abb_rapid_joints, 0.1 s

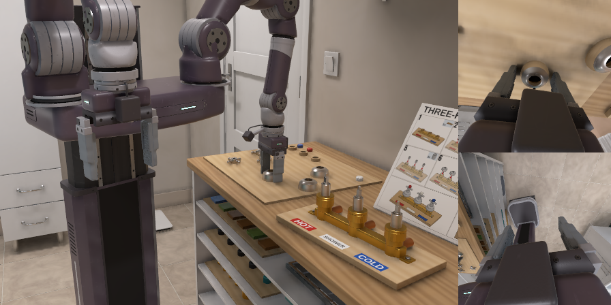R joints 3 2 34 113 0 31 -3, 358 -206 260, 0 0 -100, 0 -100 0, 94. L joints 87 35 57 99 0 -10 -15, 74 422 23, 0 0 -100, 95 -31 0, 73. Torso joints 857. Base. Camera 1013 -526 491, -74 61 -29, 64 77 -1
T_ROB_R: MoveAbsJ [3.4,2.3,33.6,112.7,-0.1,31.4,-3.4], vmax, fine, tool0;
T_ROB_R: g_MoveTo 94.0;
T_ROB_L: MoveAbsJ [86.7,35.1,56.9,98.5,-0.1,-10.4,-14.6], vmax, fine, tool0;
T_ROB_L: g_MoveTo 72.9;
Set_torso [856.7];
Set_base [0.0,0.0,0.0];

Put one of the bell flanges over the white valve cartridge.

T_ROB_L: MoveAbsJ [86.4,35.1,56.8,98.5,0.0,-10.2,-14.4], vmax, fine, tool0;
T_ROB_L: g_MoveTo 32.9;
Set_base [-0.1,0.0,0.0];
